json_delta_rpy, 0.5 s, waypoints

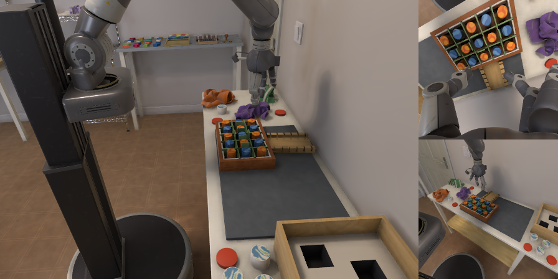R 606 -57 1041, 0 0 -100, 61 79 0, 69, tips 0 -47 176, 30 125 157, 0 45 178, -30 122 159. Camera 198 -930 1453, 20 82 -53, 97 -26 -4

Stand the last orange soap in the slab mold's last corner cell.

{"done": true}
